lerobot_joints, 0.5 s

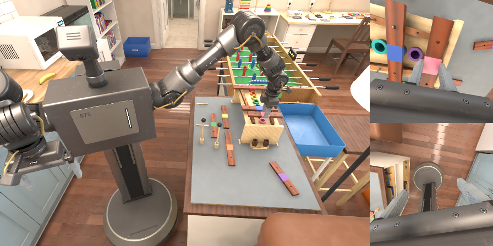R joints 140 25 -94 126 -75 46 -165, 359 -146 381, 0 0 -100, 0 -100 0, 110. L joints -10 136 -82 99 5 36 -13, 130 754 198, 0 0 -100, 92 -38 0, 33. Torso joints 747. Base. Camera 764 92 866, -70 24 -67, 33 95 0
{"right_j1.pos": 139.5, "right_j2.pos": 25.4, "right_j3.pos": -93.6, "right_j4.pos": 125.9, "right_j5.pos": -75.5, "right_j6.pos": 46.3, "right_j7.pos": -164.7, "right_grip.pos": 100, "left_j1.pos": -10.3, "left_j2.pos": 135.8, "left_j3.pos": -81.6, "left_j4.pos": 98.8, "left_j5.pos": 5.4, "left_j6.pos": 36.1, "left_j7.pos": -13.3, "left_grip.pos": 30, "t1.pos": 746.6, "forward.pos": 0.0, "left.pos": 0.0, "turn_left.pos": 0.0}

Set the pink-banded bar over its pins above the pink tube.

{"right_j1.pos": 139.5, "right_j2.pos": 25.4, "right_j3.pos": -93.5, "right_j4.pos": 126.0, "right_j5.pos": -75.5, "right_j6.pos": 46.3, "right_j7.pos": -164.7, "right_grip.pos": 100, "left_j1.pos": -10.7, "left_j2.pos": 134.6, "left_j3.pos": -81.2, "left_j4.pos": 99.3, "left_j5.pos": 5.2, "left_j6.pos": 34.4, "left_j7.pos": -13.5, "left_grip.pos": 21, "t1.pos": 746.6, "forward.pos": 0.0, "left.pos": 0.0, "turn_left.pos": 0.0}
